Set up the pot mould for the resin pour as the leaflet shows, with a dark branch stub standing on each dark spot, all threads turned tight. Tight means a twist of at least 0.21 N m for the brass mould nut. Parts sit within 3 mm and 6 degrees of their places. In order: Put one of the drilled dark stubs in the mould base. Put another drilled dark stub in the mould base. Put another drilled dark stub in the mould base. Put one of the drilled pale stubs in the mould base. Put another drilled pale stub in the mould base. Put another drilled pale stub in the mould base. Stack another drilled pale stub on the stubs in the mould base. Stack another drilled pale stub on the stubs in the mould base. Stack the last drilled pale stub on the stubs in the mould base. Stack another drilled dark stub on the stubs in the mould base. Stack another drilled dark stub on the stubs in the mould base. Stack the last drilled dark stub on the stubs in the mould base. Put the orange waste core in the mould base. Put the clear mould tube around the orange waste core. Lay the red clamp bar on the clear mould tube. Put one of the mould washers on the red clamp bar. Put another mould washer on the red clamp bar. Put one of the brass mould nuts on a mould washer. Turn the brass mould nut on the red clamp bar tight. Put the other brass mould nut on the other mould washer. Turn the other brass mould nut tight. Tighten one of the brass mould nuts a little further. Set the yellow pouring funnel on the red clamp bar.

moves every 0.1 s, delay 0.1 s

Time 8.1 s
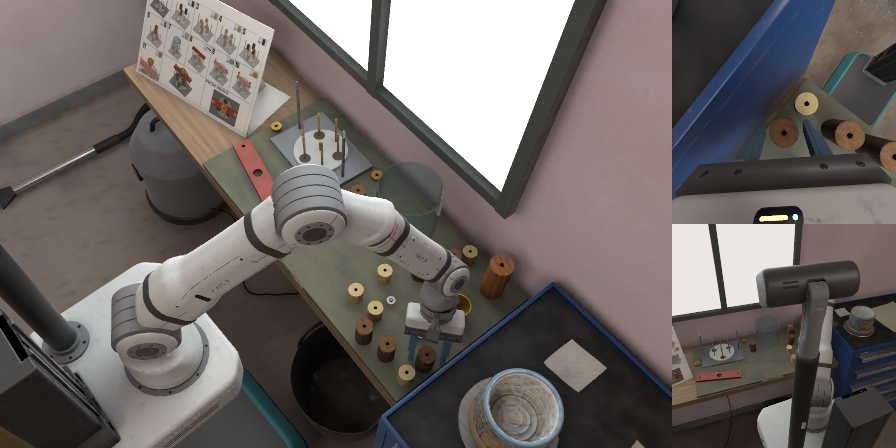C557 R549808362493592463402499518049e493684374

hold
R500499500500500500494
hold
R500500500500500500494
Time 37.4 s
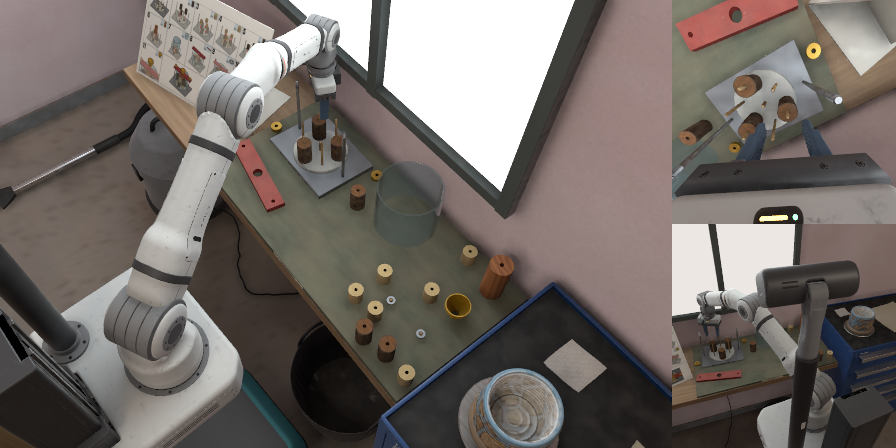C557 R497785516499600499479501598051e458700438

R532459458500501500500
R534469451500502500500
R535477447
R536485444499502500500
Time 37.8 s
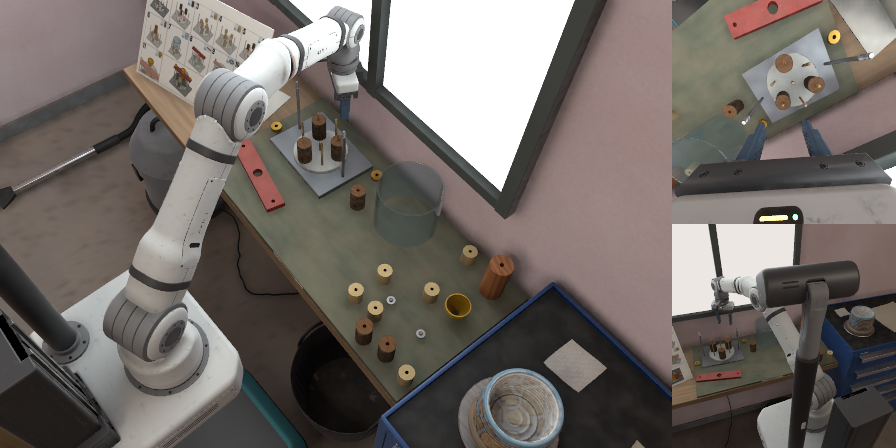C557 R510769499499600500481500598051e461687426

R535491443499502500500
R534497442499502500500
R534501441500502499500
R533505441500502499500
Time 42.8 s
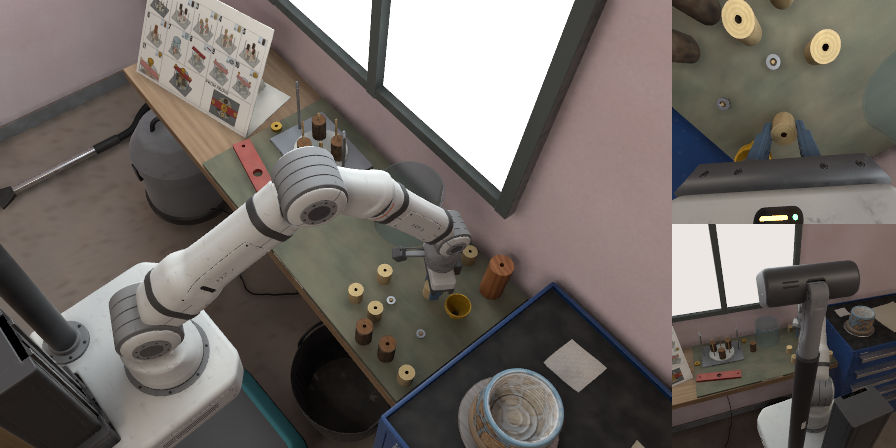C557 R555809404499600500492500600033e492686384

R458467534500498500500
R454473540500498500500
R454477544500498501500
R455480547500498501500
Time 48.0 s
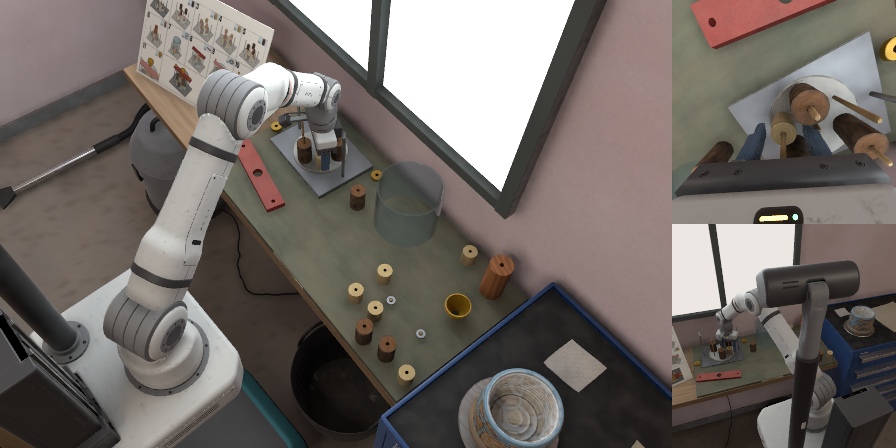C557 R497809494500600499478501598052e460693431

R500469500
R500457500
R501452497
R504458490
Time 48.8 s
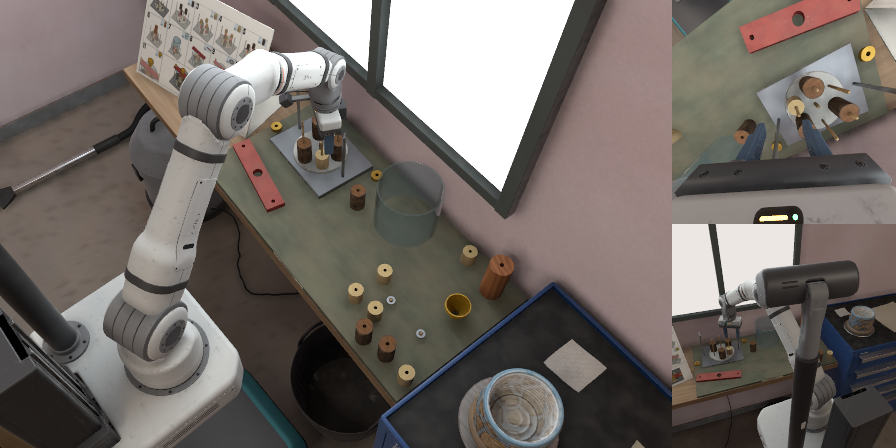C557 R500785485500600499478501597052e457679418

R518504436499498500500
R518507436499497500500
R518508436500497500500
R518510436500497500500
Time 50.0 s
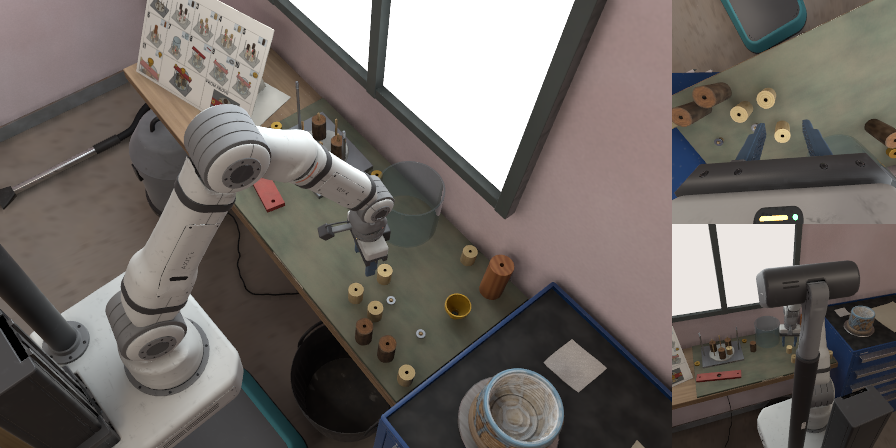C557 R519795413499600500467500594052e467666384

R511512462
R508509474
R505505486
R503502495
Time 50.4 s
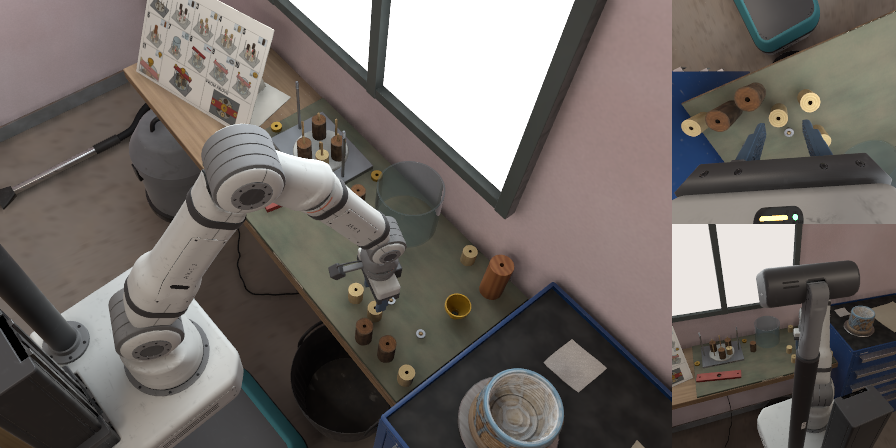C557 R524801393499600500466499594052e472668377

R501500499
hold
hold
hold
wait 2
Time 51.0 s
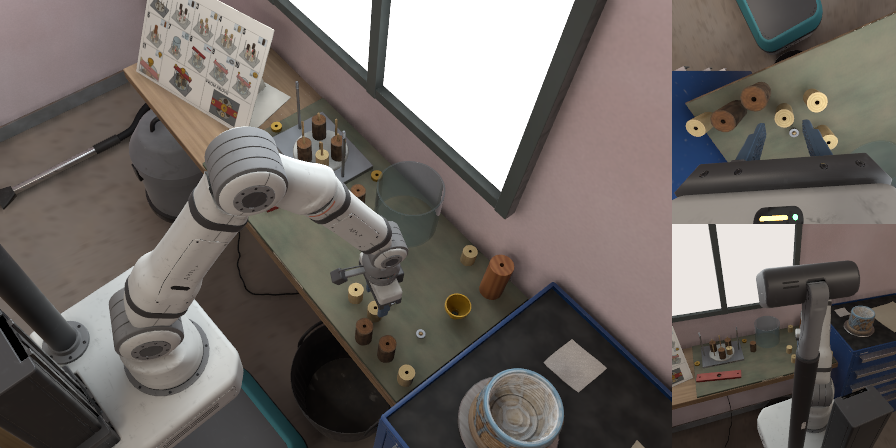C557 R525802392499600500466500594052e473668376

R500512500
R499524500499500500500
R499531500
R500526501
R500517500
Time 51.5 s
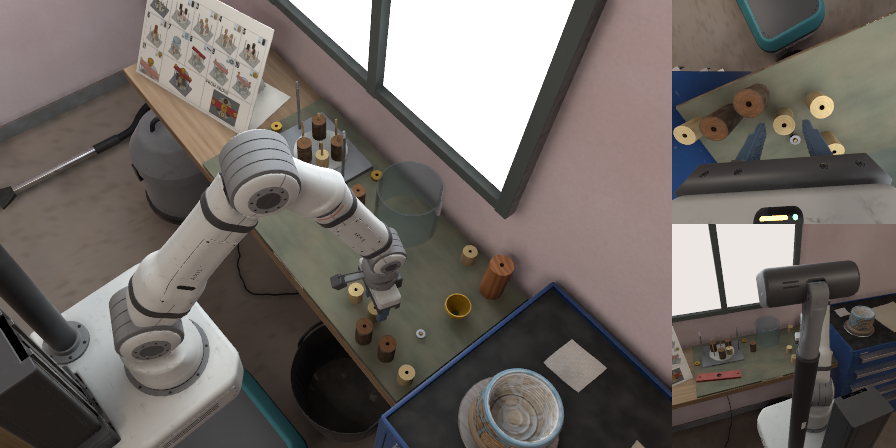C557 R525809392499600499466501594052e478672378

R500509500
hold
hold
hold
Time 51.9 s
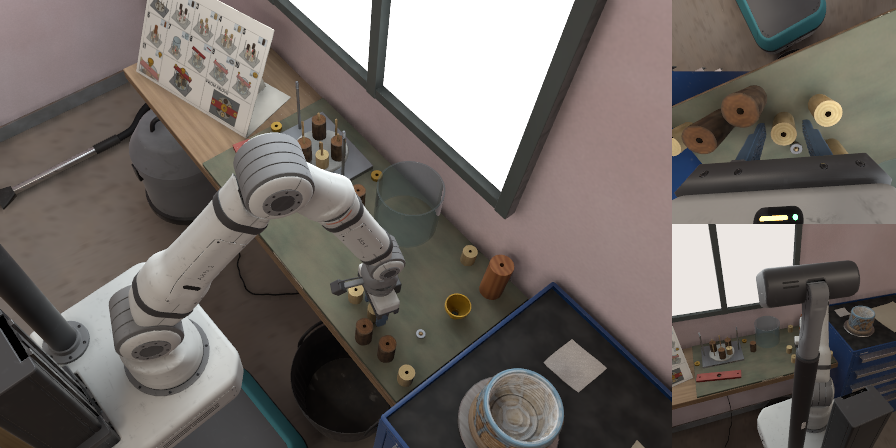C557 R525814392499600499466501594052e481675380

R500500500500500500494
hold
hold
hold
R500500500500500500494
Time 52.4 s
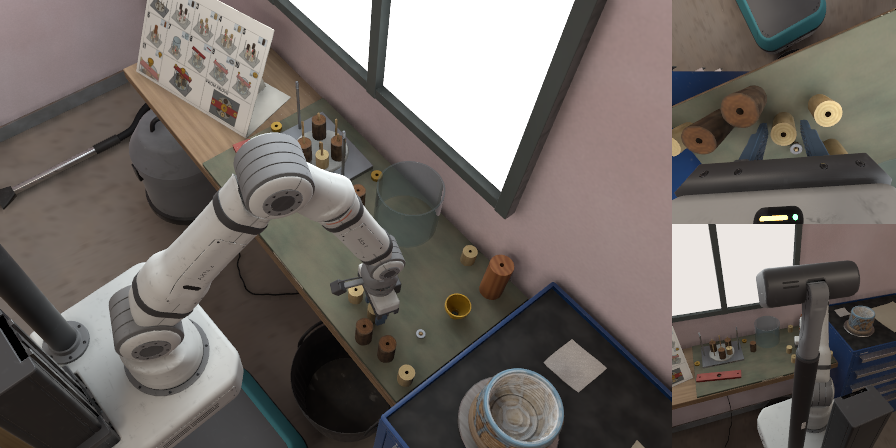C557 R524814392499600499466501594046e481675380

hold
R500499500500500500494
hold
R500500500500500500494
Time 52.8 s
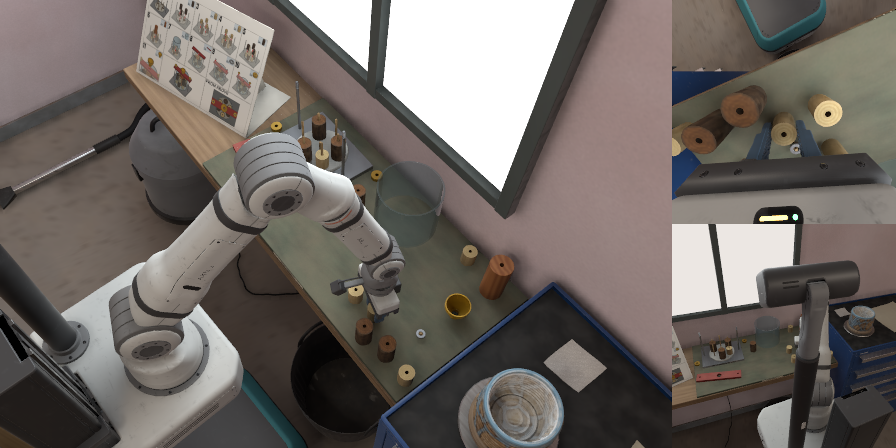C557 R525814392499600499466501594034e481675380

hold
R500500500500500500494
hold
R500494500
R500483500
R499470502
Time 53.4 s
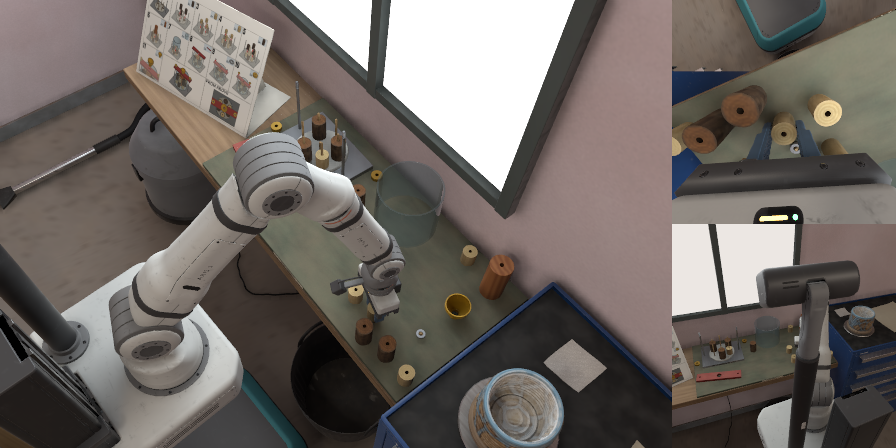C557 R525813392499600499466501594033e481674379

R497461506500498500500
R493459520500495500500
R487464539500492500500
R481471555500490500500
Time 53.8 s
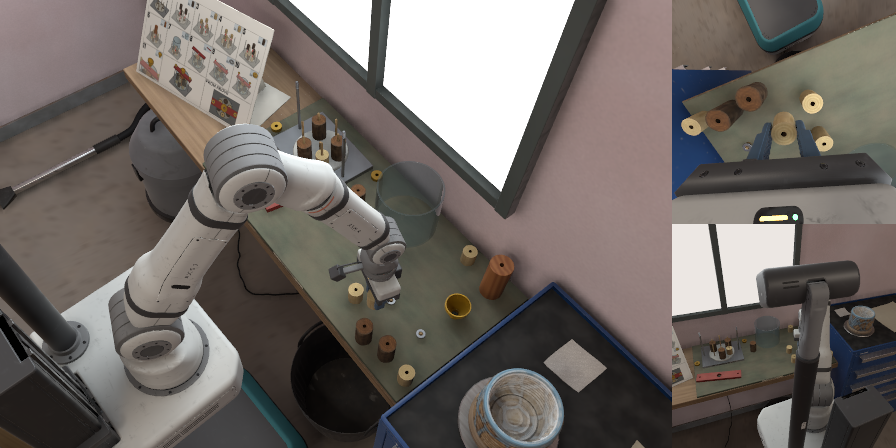C557 R523800395499600499463501593033e471667378

R478478562500490500500
R477482565501490501500
R477484566501490501500
R477487567501490501500
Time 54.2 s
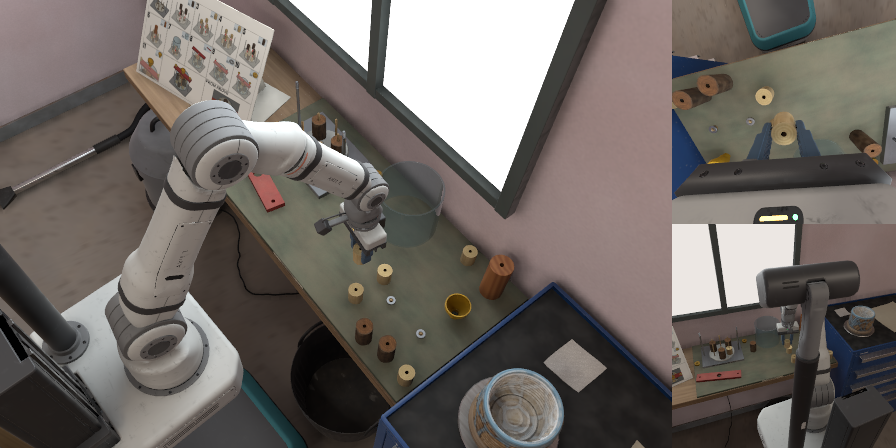C557 R516790418500600498451501587033e461664386

R476489567500490500500
R476490568500490500500
R476491568501491500500
R477492568501491501500
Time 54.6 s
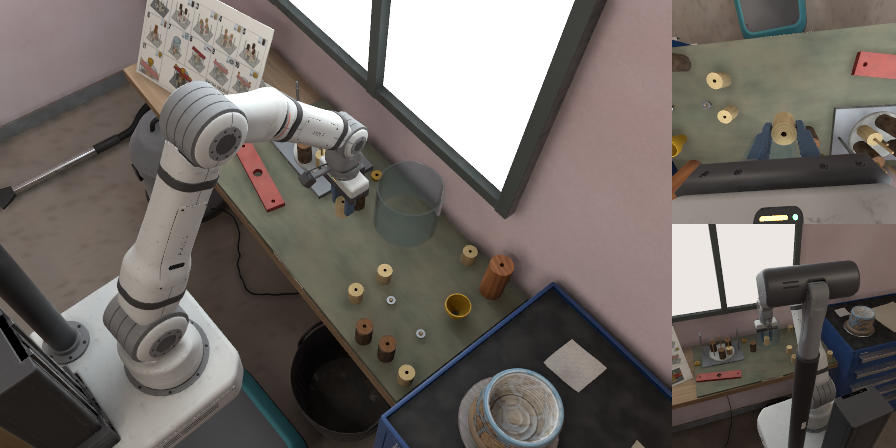C557 R508785442500600498441502581033e457666397

R477493568501490501500
R477495568500490501500
R476496568501490500500
R476497567501490500500
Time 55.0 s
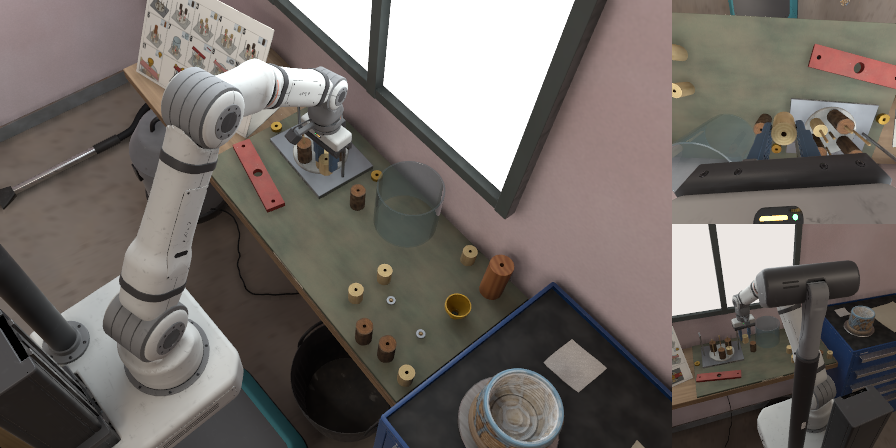C557 R498782472500600498429501571033e454672410

R476498567501490500500
R478500563500490500500
R480503556500491500500
R485506542501493500500
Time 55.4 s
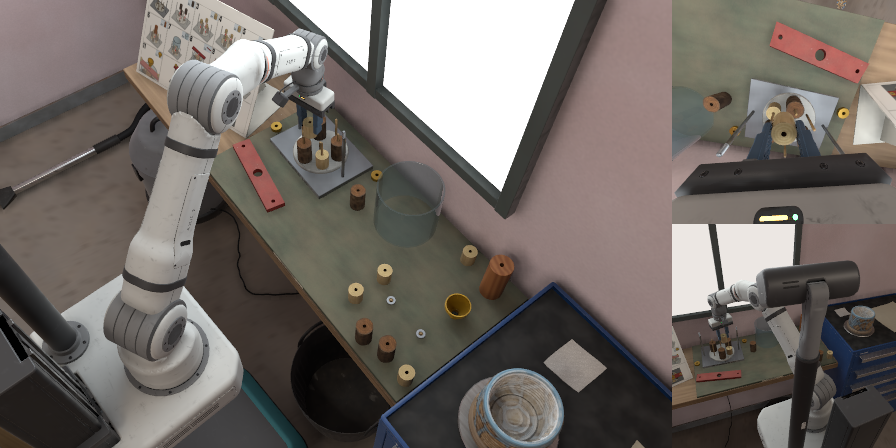C557 R489781499500600498420502560033e452682425

R491509526501495500500
R496508512
R499504504
hold
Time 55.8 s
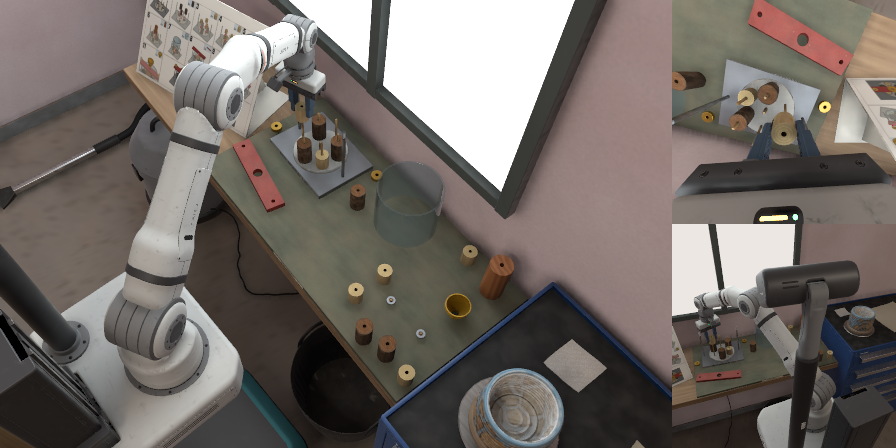C557 R485784511500600498416501554033e451690433

hold
R500500500
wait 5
R500504499
R500509499500500501500
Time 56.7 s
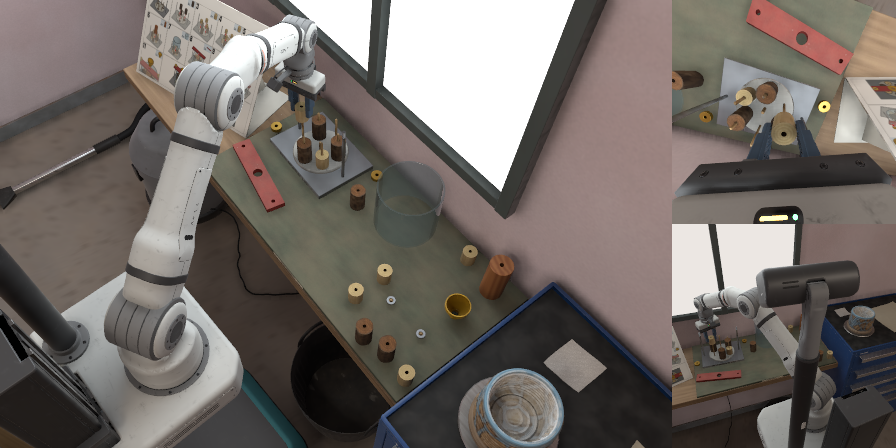C557 R485784512500600498416501554033e451690434

R500512500
R500512500
R499518500
R499526499
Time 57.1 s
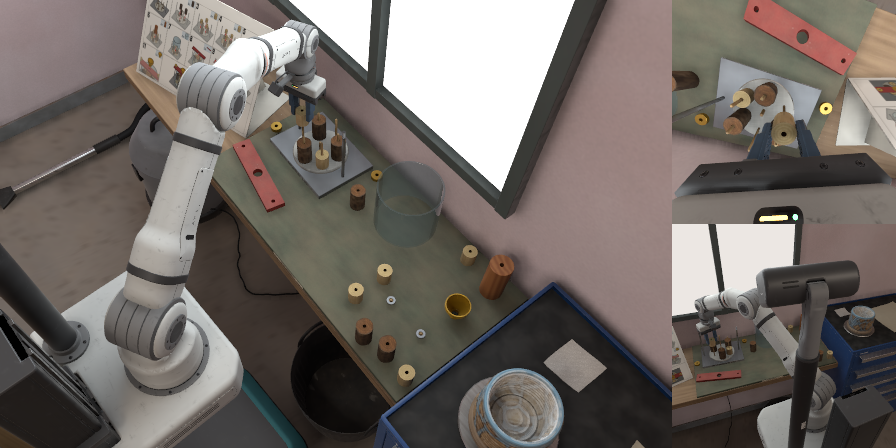C557 R485788512499600498416500554033e452692435

R500535500
R500537500
R500533500
R500525500
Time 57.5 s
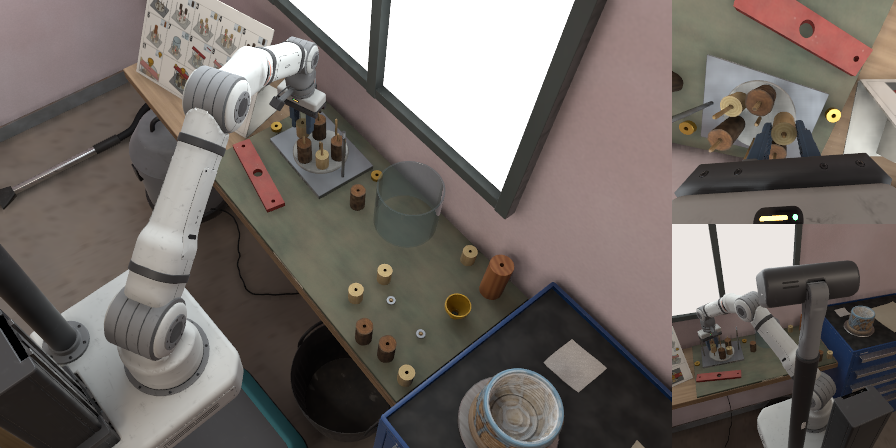C557 R484801511499600498416501554033e453697438

R500515500
R500508500
R500503500
hold
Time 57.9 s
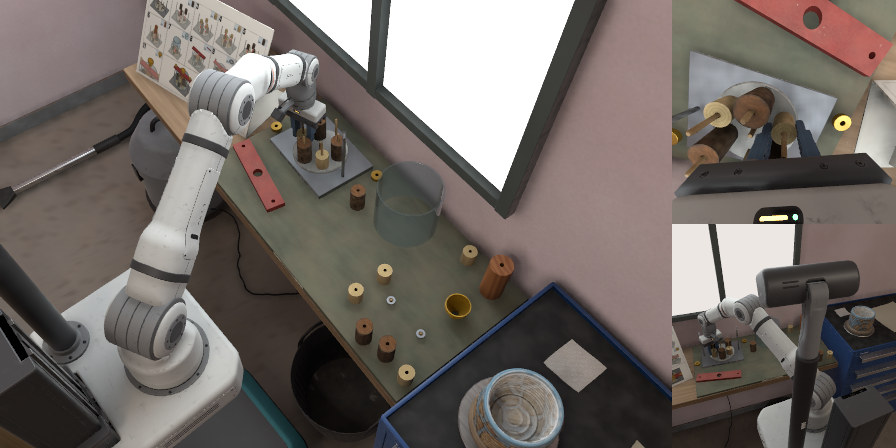C557 R484808512499600498416500554033e454701440

hold
R500500499500500500519
hold
hold
hold
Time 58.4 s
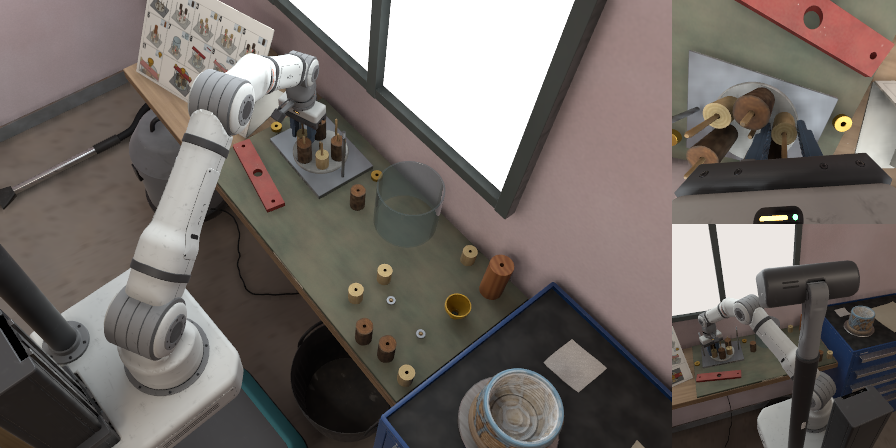C557 R484808511499600498416500554041e454701440

hold
hold
R500494500
R500484500
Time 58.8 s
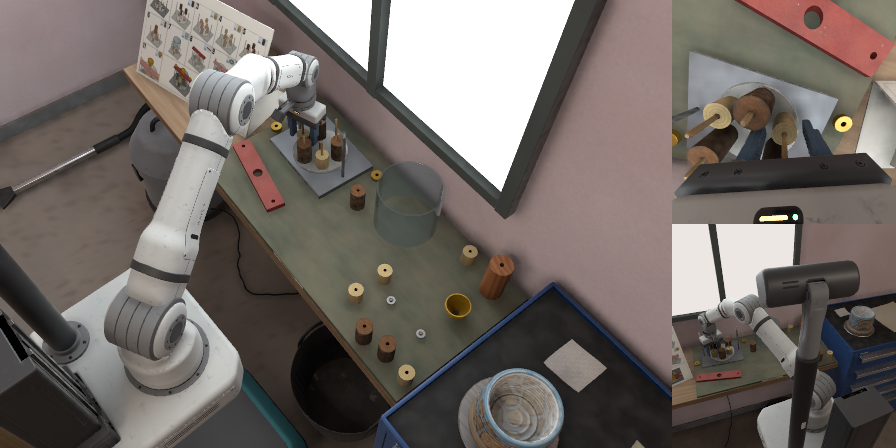C557 R484808511499600498416500554052e454701440

R500469500
R499456500
R501450495
R505455485
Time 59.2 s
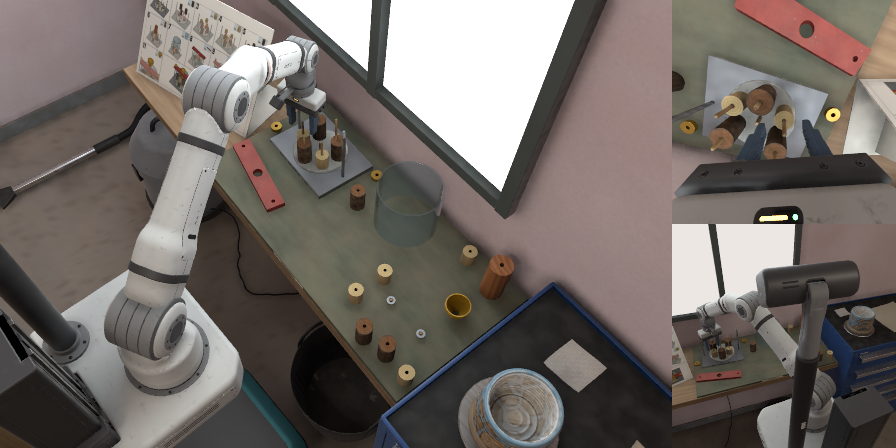C557 R484795511499600498416500554052e453696437

R512466469
R518478454
R524488444
R526497440
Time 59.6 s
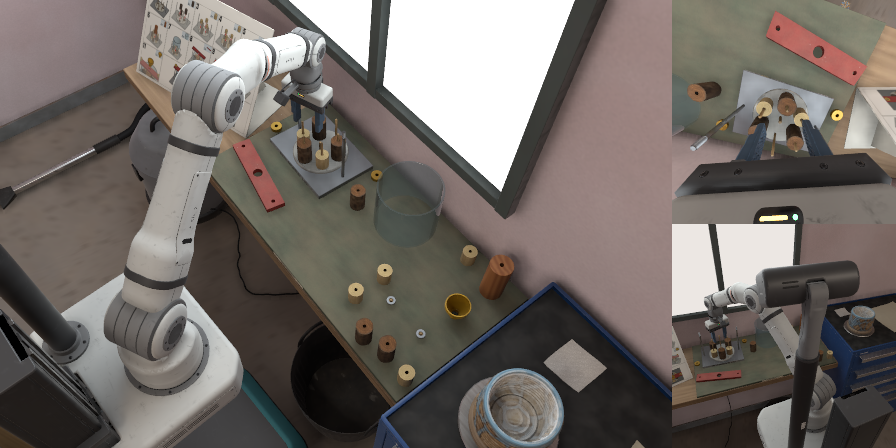C557 R489783498499600498416500554052e452684427

R528504439
R528508440
R529509440
R529511441
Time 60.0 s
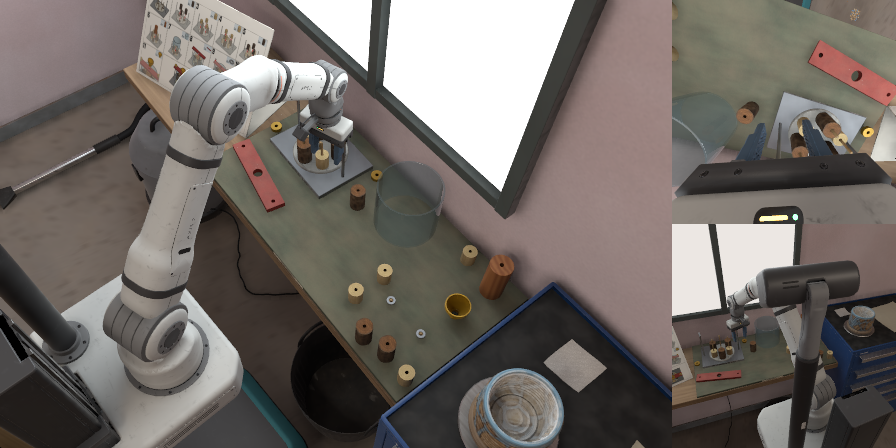C557 R500785474499600499416500554052e456674413

R530513442
R531514443500500499500
R531515443
R531515443
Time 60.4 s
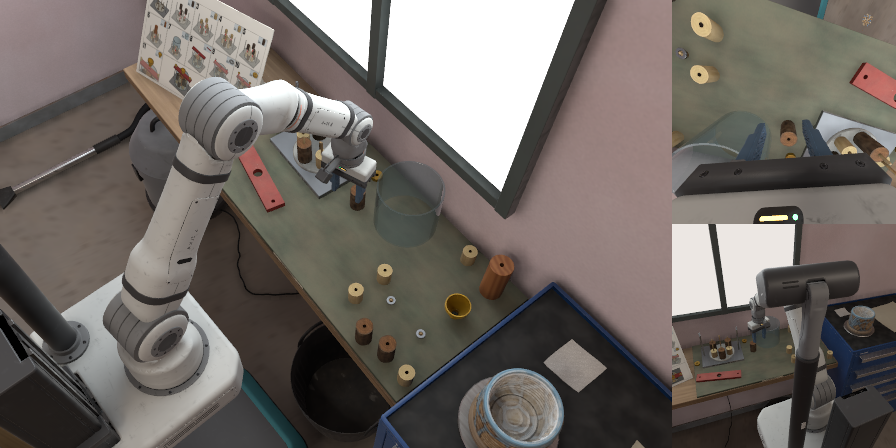C557 R511789453499600499416500554052e461671403

R531516444
R532517445
R529517449
R525516456
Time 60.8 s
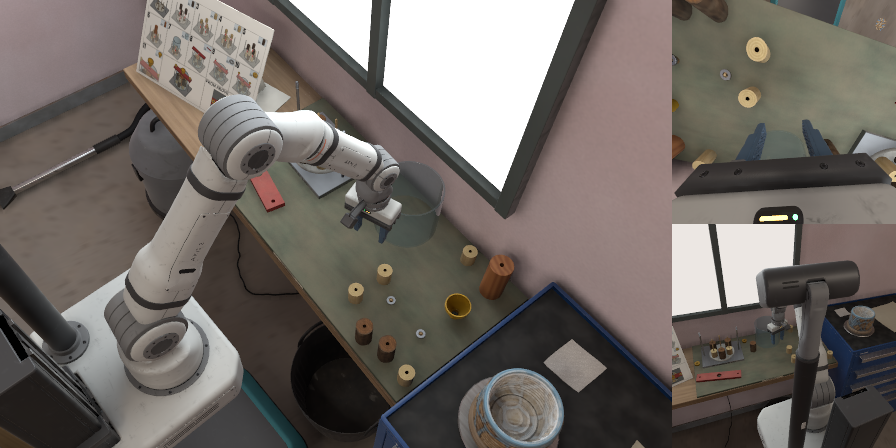C557 R524796428499600499416500554052e469671394

R518513467
R512509477
R506505487
hold
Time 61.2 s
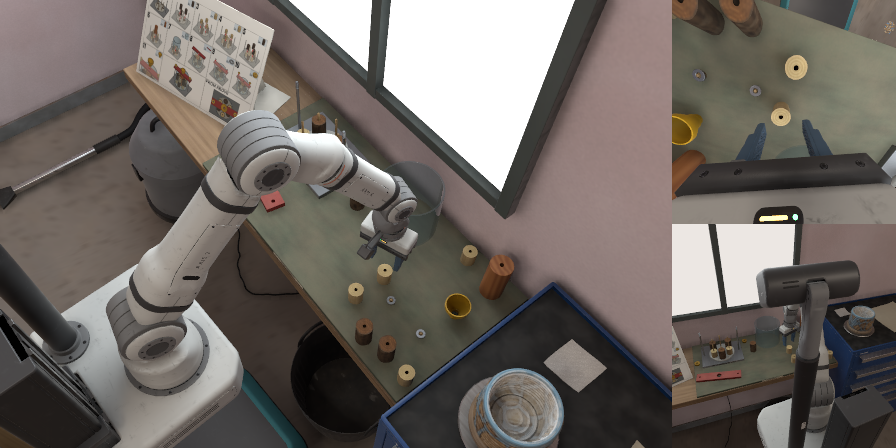C557 R531801416499600499416500554052e476673389

R501500499
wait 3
R499500500
hold
hold
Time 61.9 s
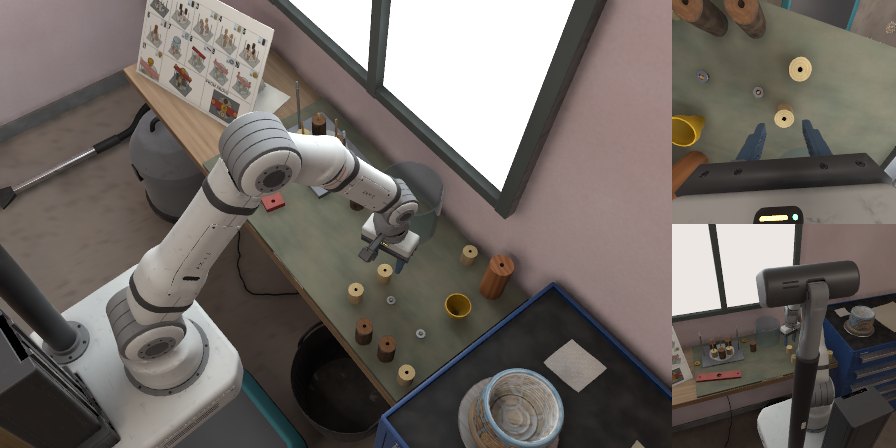C557 R531802415499600499416500554052e476673388

hold
R500512500
R500524500501500500500
R500530500
R500526500
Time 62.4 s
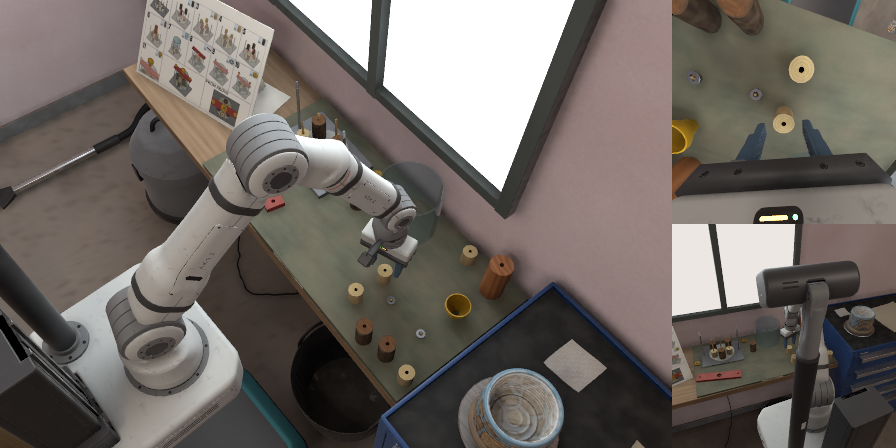C557 R531808415499600500416500554052e479676390

R499517500
R500510500
hold
R500501499
